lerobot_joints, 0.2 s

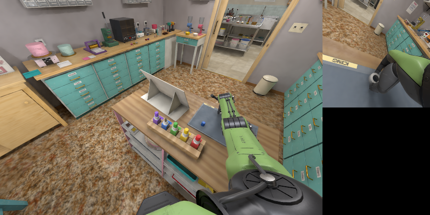R joints 44 40 29 -55 50, 537 -651 26, 0 0 -100, 27 -96 0, 16, tips 15 24 124, 15 66 126, 7 44 71, -10 40 62. Torso joints 749. Base. Head -17 46. Camera 127 -24 666, 66 -21 -72, -30 -95 0
{"j1.pos": 44.4, "j2.pos": 39.9, "j3.pos": 29.3, "j4.pos": -55.5, "j5.pos": 50.1, "grip.pos": 17, "thumb_x.pos": 15.0, "thumb_y.pos": 23.7, "thumb_z.pos": 124.3, "index_x.pos": 14.9, "index_y.pos": 65.6, "index_z.pos": 125.7, "middle_x.pos": 6.7, "middle_y.pos": 44.0, "middle_z.pos": 70.8, "ring_x.pos": -9.7, "ring_y.pos": 40.1, "ring_z.pos": 62.4, "t1.pos": 749.2, "forward.pos": 0.0, "left.pos": 0.0, "turn_left.pos": 0.0, "pan.pos": -17.3, "tilt.pos": 45.9}

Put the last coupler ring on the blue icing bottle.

{"j1.pos": 44.4, "j2.pos": 39.9, "j3.pos": 29.2, "j4.pos": -55.5, "j5.pos": 50.1, "grip.pos": 2, "thumb_x.pos": 16.1, "thumb_y.pos": 35.8, "thumb_z.pos": 121.8, "index_x.pos": 16.7, "index_y.pos": 53.7, "index_z.pos": 122.6, "middle_x.pos": 6.7, "middle_y.pos": 43.9, "middle_z.pos": 68.5, "ring_x.pos": -9.8, "ring_y.pos": 40.1, "ring_z.pos": 59.7, "t1.pos": 749.2, "forward.pos": 0.0, "left.pos": 0.0, "turn_left.pos": 0.0, "pan.pos": -17.2, "tilt.pos": 45.9}
